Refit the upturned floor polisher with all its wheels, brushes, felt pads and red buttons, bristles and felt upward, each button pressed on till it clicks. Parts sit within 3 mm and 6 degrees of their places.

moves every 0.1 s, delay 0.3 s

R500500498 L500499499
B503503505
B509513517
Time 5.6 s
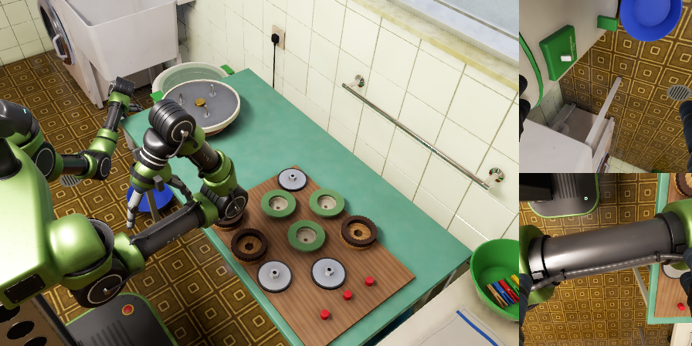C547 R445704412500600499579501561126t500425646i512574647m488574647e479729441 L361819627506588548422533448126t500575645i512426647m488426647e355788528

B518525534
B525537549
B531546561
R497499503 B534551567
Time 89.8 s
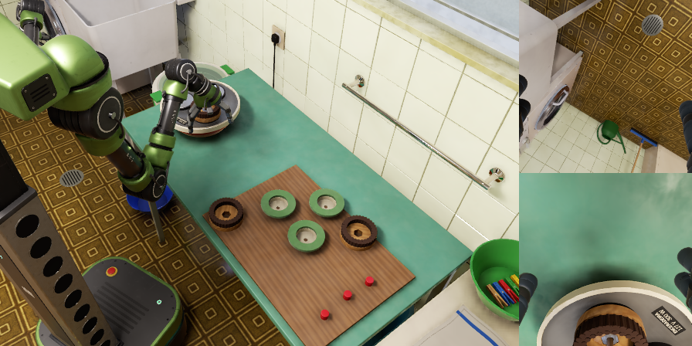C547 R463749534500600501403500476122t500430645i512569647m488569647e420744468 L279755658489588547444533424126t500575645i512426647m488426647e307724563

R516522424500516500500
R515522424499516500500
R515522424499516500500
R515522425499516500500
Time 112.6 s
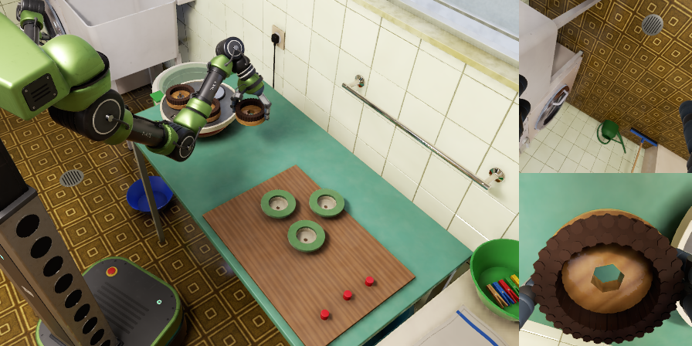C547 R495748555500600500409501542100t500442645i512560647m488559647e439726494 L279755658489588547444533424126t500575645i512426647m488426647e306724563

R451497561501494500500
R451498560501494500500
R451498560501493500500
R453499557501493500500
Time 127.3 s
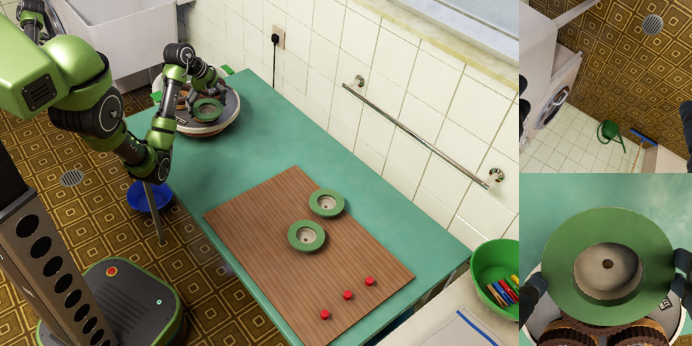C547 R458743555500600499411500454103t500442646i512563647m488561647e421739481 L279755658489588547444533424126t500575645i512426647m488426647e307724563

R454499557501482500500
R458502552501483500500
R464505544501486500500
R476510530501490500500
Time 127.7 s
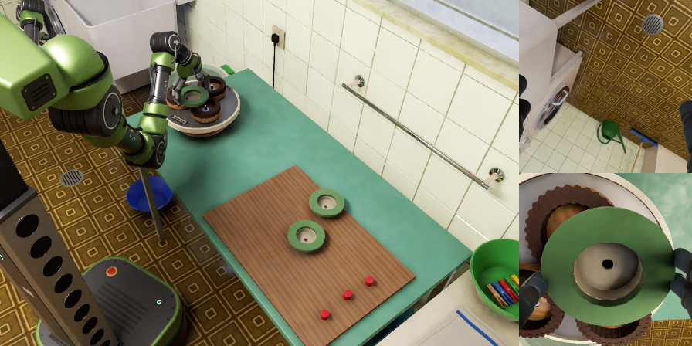C547 R443743573500600499422499437103t500442646i512563647m488561647e417733491 L279755658489588547444533424126t500575645i512426647m488426647e307724563

R486512517
R494511506
R498506501501499501500
hold
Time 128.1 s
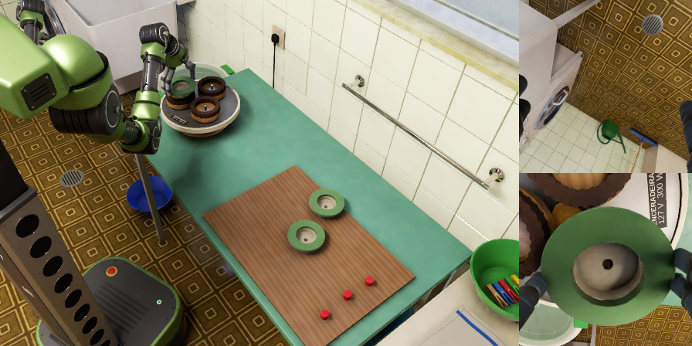C547 R432744588501600499433499426103t500442646i512563647m488561647e413728499 L278755658489588547444533424126t500575645i512426647m488426647e307724563

hold
hold
R501501499
R501502499
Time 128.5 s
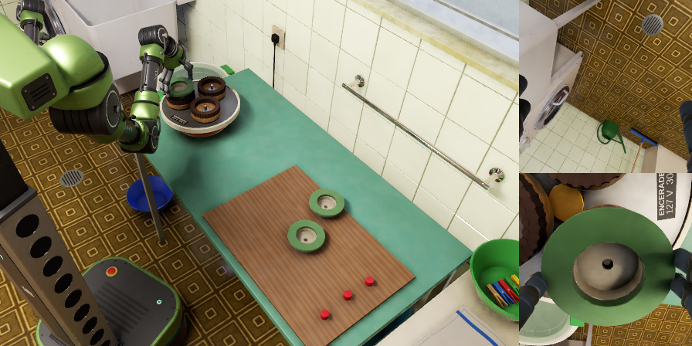C547 R430747590500600499435500424103t500442646i512563647m488561647e413728499 L279755658489588547444533424126t500575645i512426647m488426647e307724563

R501504499
R501506499
R500508499
R500509498m500484502
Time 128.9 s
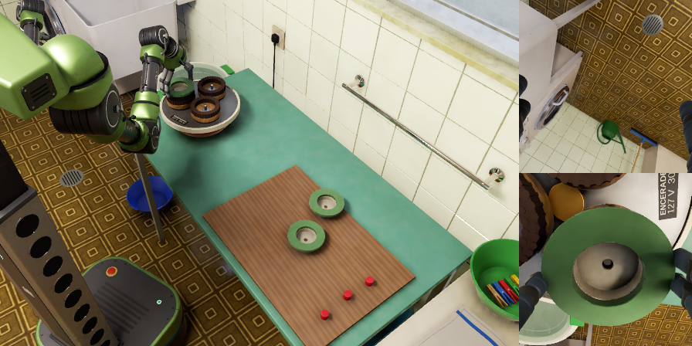C547 R430748590500600500435500424103t500442646i512563647m488561647e413728499 L279755658489588547444533424126t500575645i512426647m488426647e307724563

R500508498
R500507499
R501505499
hold
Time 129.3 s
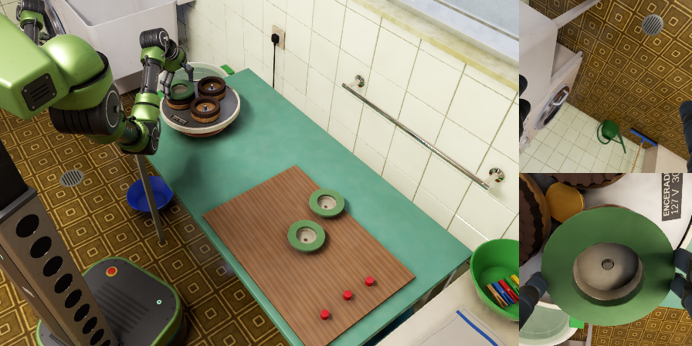C547 R430750590500600499435499424103t500442646i512563647m488561647e413729498 L279755658489588547444533424126t500575645i512426647m488426647e307724563

hold
hold
Rt500513501i500487502m500488502
Rt500504501i500496501m500496501
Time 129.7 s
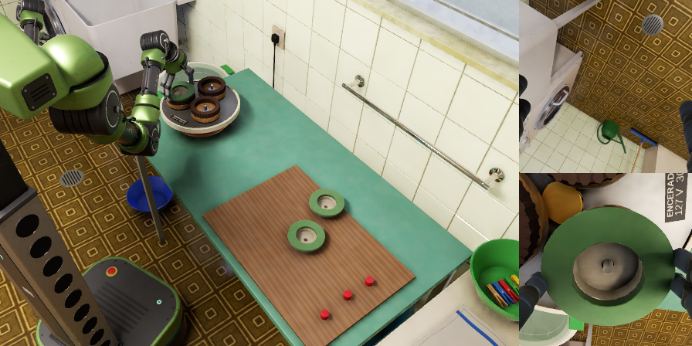C547 R430752591500600500435500424103t500442646i512563647m488561647e413729497 L279755658489588547444533424126t500575645i512426647m488426647e307724563

Rt500499500i500501500m500501500
Rt500498500i500502500m500502500
Rt500497500i500503500m500503500
Rt500496500i500504500m500504500
Rt500490500i500507500m500507500
Ri500503500m500504500
Rm500502500
hold
R500498498
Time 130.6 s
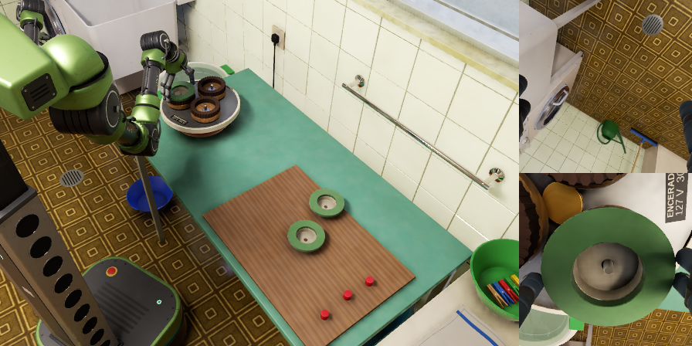C547 R430752591500600500435500424116t500435646i512569647m488567647e413729497 L279755658489588547444533424126t500575645i512426647m488426647e307724563

R500493498
R501487497
R508479492500502500500
R518475483500505500500
R532479470500510500500
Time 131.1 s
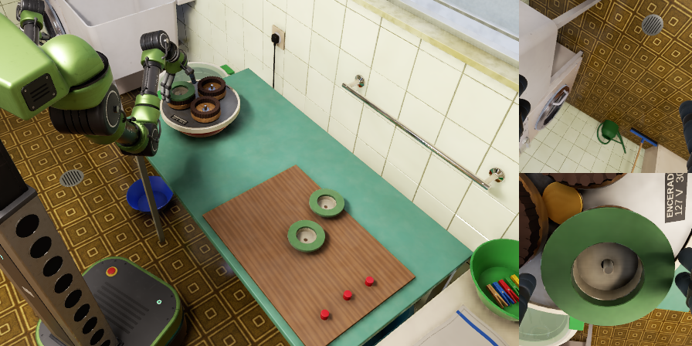C547 R430752590500600500435500424124t500429645i512569647m488569647e413729497 L279755658489588547444533424126t500575645i512426647m488426647e307724563

R545487459500513500500
R553495451500516500500
R557499447500517500500
R558500446500517500500
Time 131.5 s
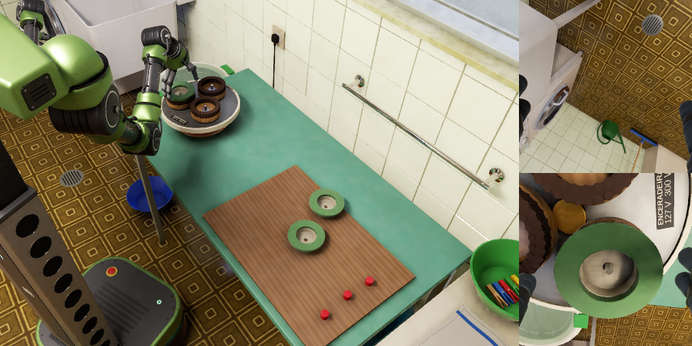C547 R434746587500600500432500427124t500429645i512569647m488569647e415729497 L278755658489588547444533424126t500575645i512426647m488426647e307724563

R558501446500517500500
R558503446499517500500
R558505446499517499500
R559506446499516499500
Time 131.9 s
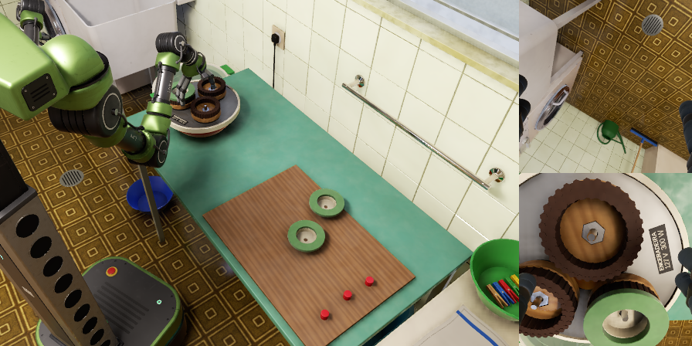C547 R451744572500600500421500439124t500429645i512569647m488569647e420734489 L279755658489588547444533424126t500575645i512426647m488426647e307724563

R558508446500515499500
R558508447500515500500
R557510447500516500500
R557512447500518500500
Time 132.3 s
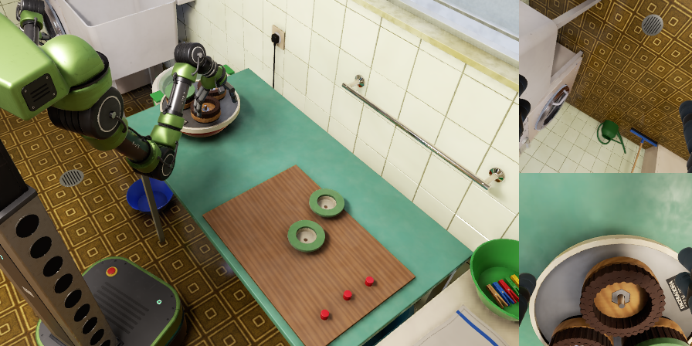C547 R468746556500600500411500454124t500429645i512569647m488569647e425737481 L279755658489588547444533424126t500575645i512426647m488426647e306724563

R557514447500518499500
R557515447500518499500
R557515447500517499500
R557515447499517500500
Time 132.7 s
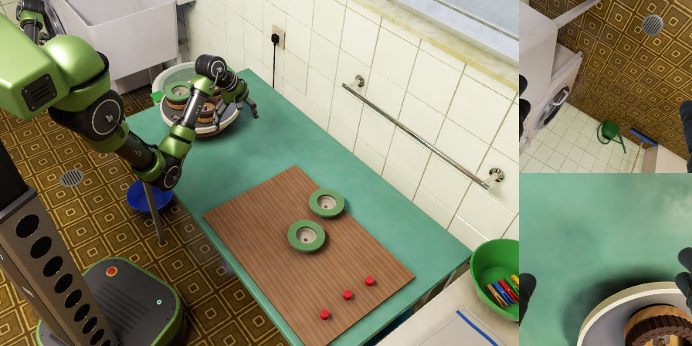C547 R484748542500600500405500467124t500429645i512569647m488569647e430740474 L279755658489588547444533424126t500575645i512426647m488426647e306724563

R557515447499517500500
R557515447500517500500
R557515447500517499500
R557515447500516499500
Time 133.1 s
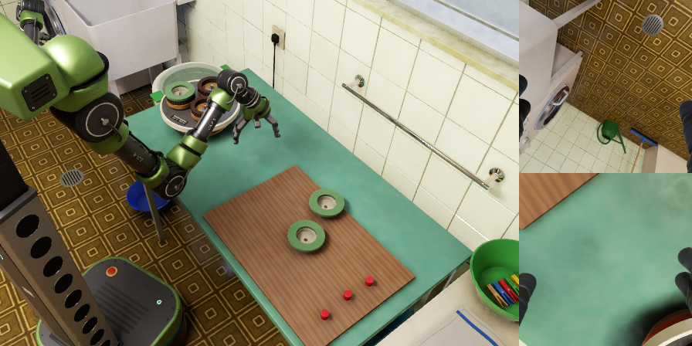C547 R503753525500600500401500488124t500429645i512569647m488569647e434741468 L279755658489588547444533424126t500575645i512426647m488426647e306724563

R557515447500516499500
R558515447500516499500
R558515447500517499500
R557515447500517500500
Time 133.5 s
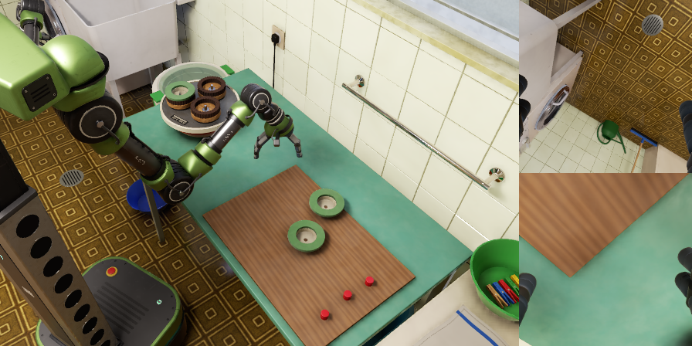C547 R518758511499600500400499504124t500429645i512569647m488569647e440740464 L279755658489588547444533424126t500575645i512426647m488426647e306724563

R556514447500517499500
R553514450500516499500
R547513455499514499500
R537510464499511499500
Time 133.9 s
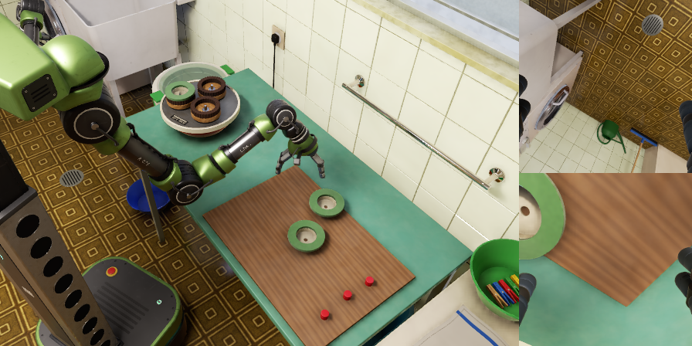C547 R538763493500600500403499523124t500429645i512569647m488569647e449737461 L279755658489588547444533424126t500575645i512426647m488426647e306724563

R526506475500508499500
R515503485
hold
hold
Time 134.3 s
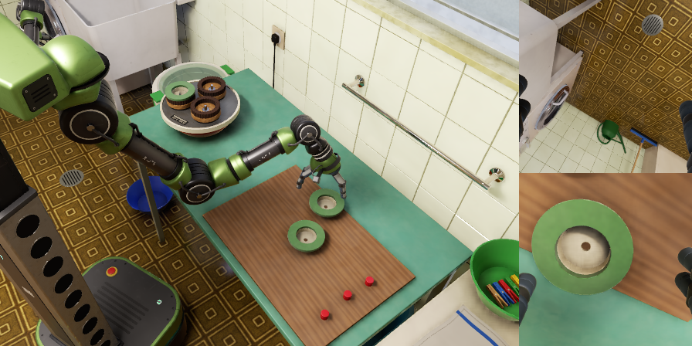C547 R553767479500600500407500538124t500429645i512569647m488569647e458732458 L279755658489588547444533424126t500575645i512426647m488426647e306724563

hold
hold
R500504500
R500510501t500501500
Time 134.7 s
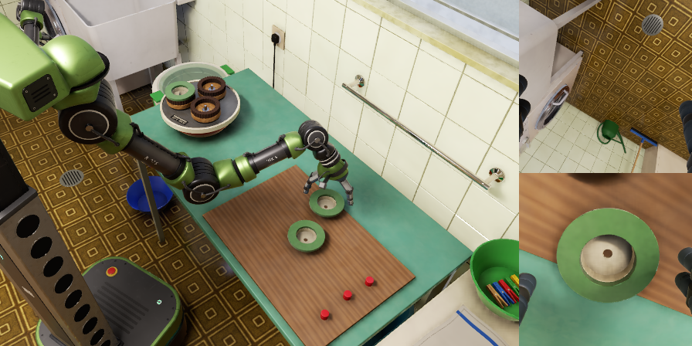C547 R557768475500600500409500542124t500429645i512569647m488569647e461731457 L279755658489588547444533424126t500575645i512426647m488426647e306724563

R500519502t500505502i500496501m500496501
R500524502t500503500i500497500m500497500
R500524501t500504500i500495500m500496500
R500520500t500503499m500497499
Rt500504500i500496500m500496500
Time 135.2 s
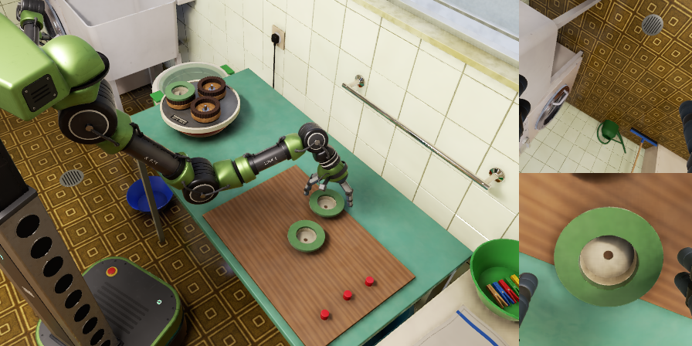C547 R557771476500600500409500542120t500431646i512568647m488568647e460731457 L279755658489588547444533424126t500575645i512426647m488426647e306724563

R499506499500500500500t500504500i500496500m500496500
Rt500504500i500496500m500495500
Rt500504500i500496500
Rt500499500i500500499m500496500
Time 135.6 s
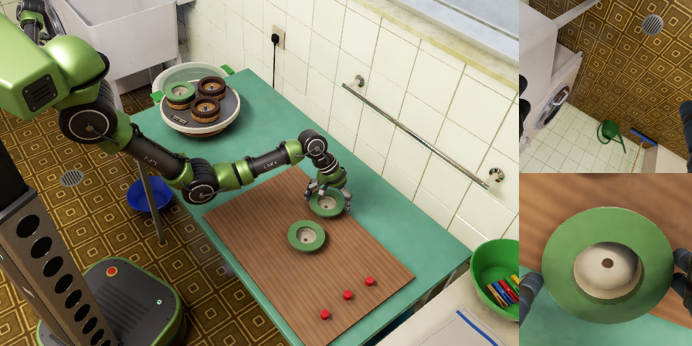C547 R558777476500600500409500542112t500435646i512564647m488564647e460732457 L279755658489588547444533424126t500575645i512426647m488426647e306724563

Rt500506501i500496501m500496501
Rt500513502i500491502m500491502
Rt500520502i500486502m500487502
hold
R500499499t500518501i500485501m500485501
R500495499
R500489499
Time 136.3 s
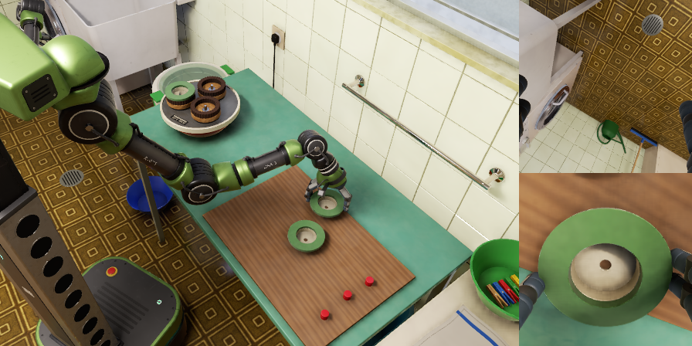C547 R557778476500600500409500542103t500440646i512560647m488560647e460732457 L279755658489588547444533424126t500575645i512426647m488426647e306724563

R500478499
R499469500
R499468500
R499474500
R499483499
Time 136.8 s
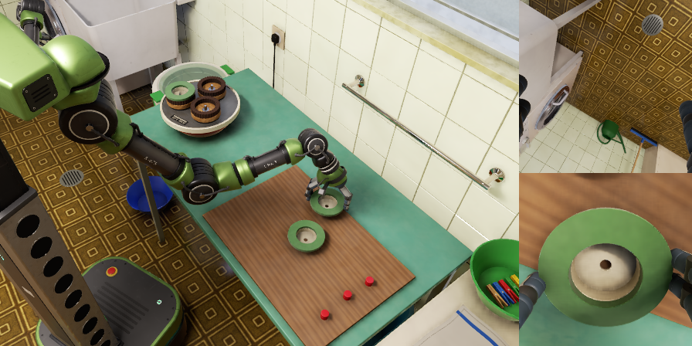C547 R557776476500600500409500542103t500440646i512560647m488560647e460732457 L279755658489588547444533424126t500575645i512426647m488426647e306724563

hold
hold
R500498499
hold
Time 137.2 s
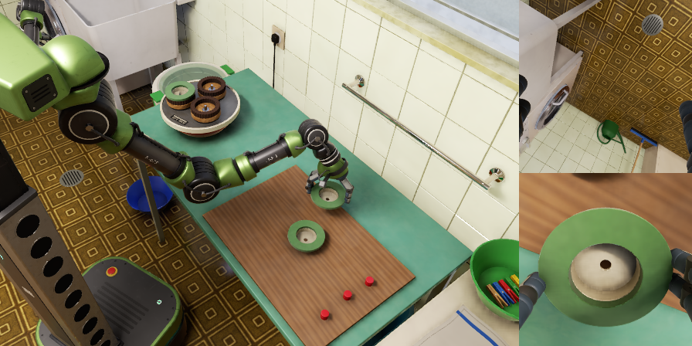C547 R557768476500600500409500542103t500440646i512560647m488560647e461731457 L279755658489588547444533424126t500575645i512426647m488426647e306724563

hold
R495498503500499500500
R490496508500497500500
R479493518500494500500
R469490527500491500500
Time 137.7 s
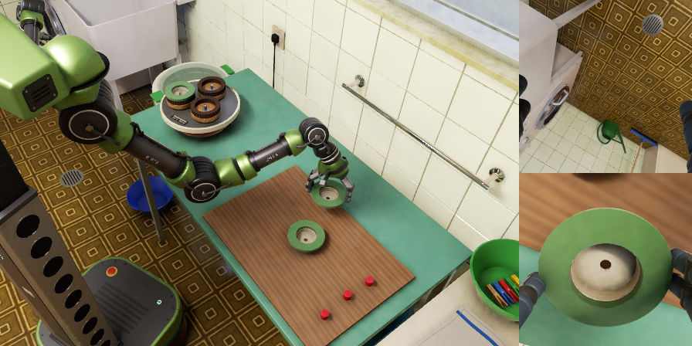C547 R557766476500600500409500542103t500440646i512560647m488560647e461730458 L279755658489588547444533424126t500575645i512426647m488426647e306724563

R458487537500489500500
R450485544500487500500
R446483548500486501500
R444482549500485501500
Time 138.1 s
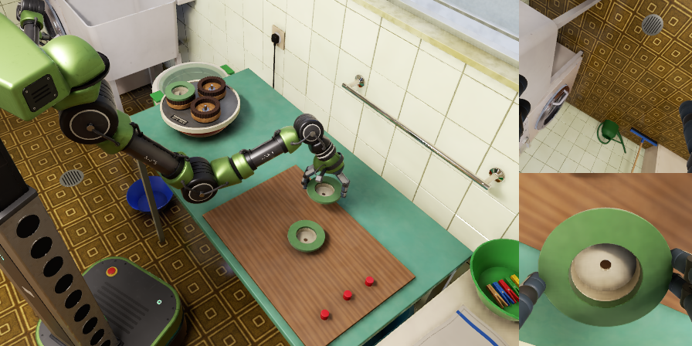C547 R553765481500600500407500537103t500440646i512560647m488560647e458732459 L279755658489588547444533424126t500575645i512426647m488426647e306724563

R444482549500485501500
R443483549500484501500
R444483550500484500500
R444483550501484501500
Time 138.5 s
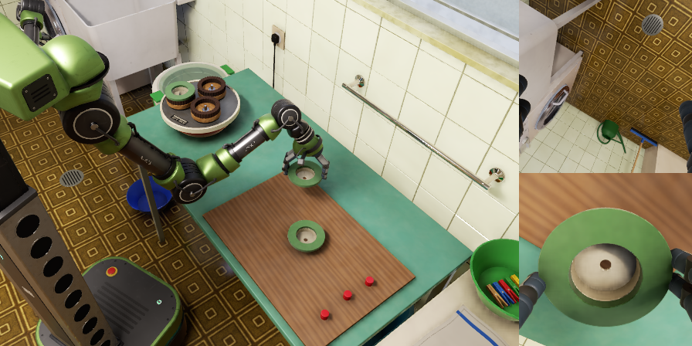C547 R538760495500600500403501524103t500440646i512560647m488560647e449736462 L279755658489588547444533424126t500575645i512426647m488426647e306724563

R444482550501485501500
R444483549501485501500
R444483549500485500500
R444483549500485500500
